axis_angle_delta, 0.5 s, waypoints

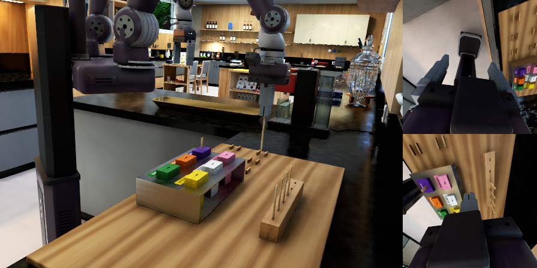R 286 -514 249, 0 -1 -100, 49 -87 0, 1. L 348 39 337, 0 0 -100, 0 -100 0, 94. Base. Camera -300 -1109 404, 53 80 -27, 84 -54 6

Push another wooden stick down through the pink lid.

right position: -4.5 8.1 -1.1; rotation: 0.87 0.49 0.03 0.6; gripper: 0.0
left position: 0.0 0.0 0.0; rotation: -0.50 -0.86 -0.05 0.1
base: 0.0 0.0 0.0
